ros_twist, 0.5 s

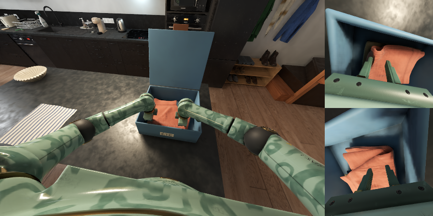R 496 -43 113, 26 -1 -97, -97 0 -26, 36. L 499 156 114, 26 0 -96, 96 0 26, 36. Base. Head 10 50. Camera 91 13 713, 63 11 -77, 17 -99 0

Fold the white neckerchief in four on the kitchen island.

right_twist: {linear: {x: -0.034, y: 0.001, z: 0.004}, angular: {x: 0.00, y: 0.00, z: 0.00}}
right_gripper: {position: 0.036}
left_twist: {linear: {x: -0.035, y: -0.001, z: 0.004}, angular: {x: 0.00, y: 0.00, z: 0.00}}
left_gripper: {position: 0.036}
cmd_vel: {linear: {x: 0.000, y: 0.000}, angular: {z: 0.000}}
head: {pan: 0.00, tilt: 0.00}
